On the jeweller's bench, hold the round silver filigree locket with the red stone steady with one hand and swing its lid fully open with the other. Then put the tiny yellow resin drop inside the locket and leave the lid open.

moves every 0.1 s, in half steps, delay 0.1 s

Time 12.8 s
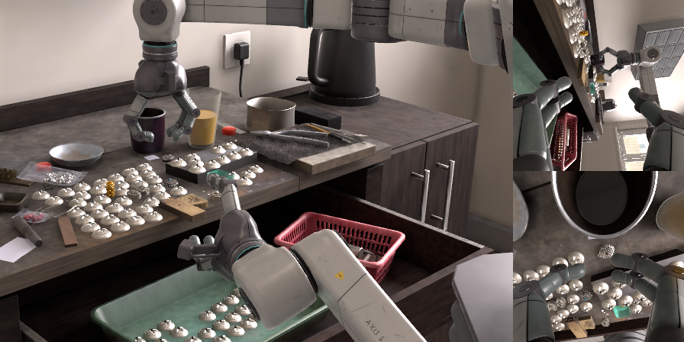C521 R459624607500600500585500552030t500476630i512523631m488523631e554561599 L485622524462500592516402507076t500550646i512457647m488457647e569635398

L502496499500500500500t500496500i500505500m500505500
Lt500496500i500505500m500505500
L501498497t500496500i500505500m500505500
Lt500496500i500505500m500505500
Lt500495500i500505500m500505500
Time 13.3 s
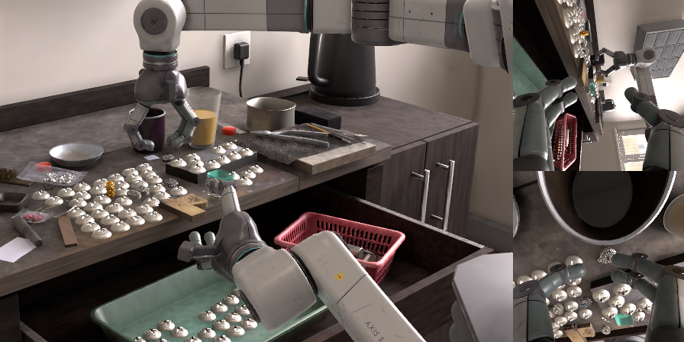C521 R459626607500600500585500552030t500476630i512523631m488523631e554562599 L485622525462500592516402507063t500544646i512464647m488464647e570635398

R503494497 L503494497t500495500i500505500m500505500
R503492497 Lt500495500i500505500m500505500
R503492497 L503494497t500495500i500505500m500505500
L503496497t500495500i500505500m500505500
Lt500495500i500505500m500505500
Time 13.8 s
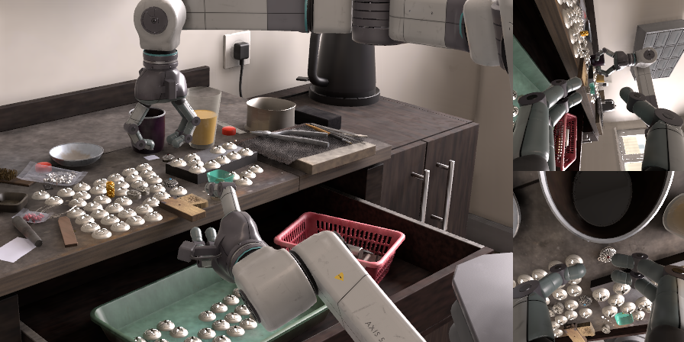C521 R459626607500600500585500552030t500476630i512523631m488523631e554562599 L485622524462500592516402507050t500537646i512470647m488470647e570635398

Lt500494500i500505500m500505500
Lt500494500i500505500m500505500
Lt500494500i500505500m500505500
Lt500494500i500505500m500505500
Lt500494500i500505500m500505500
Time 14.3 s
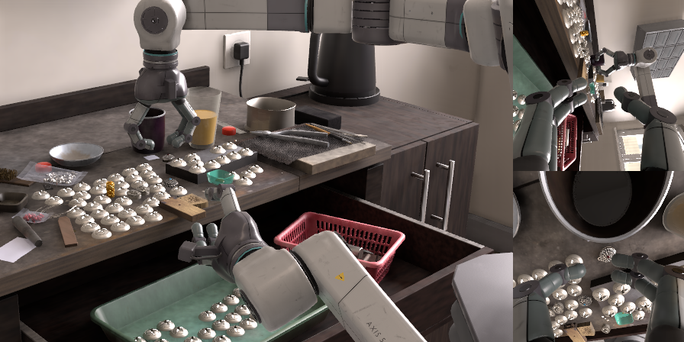C521 R459626607500600500585500552030t500476630i512523631m488523631e554562599 L485622524462500592516402507035t500529646i512478647m488478647e570635398

Lt500494500i500505500m500505500
Lt500494500i500505500m500505500
Lt500494500i500505500m500505500
Lt500494500i500505500m500505500
Lt500494500i500506500m500506500
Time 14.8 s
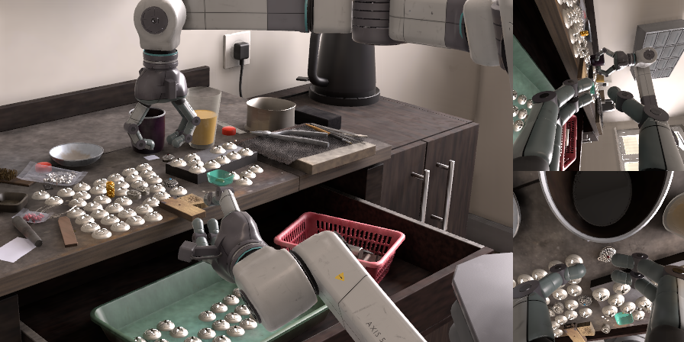C521 R459626607500600500585500552030t500476630i512523631m488523631e554562599 L485622524462500592516402507019t500520646i512484647m488484647e570635398

Lt500494500
Lt500494500
Lt500496499i500503499m500503499
R504496501 Lt500498500i500501500m500501500
R507500502
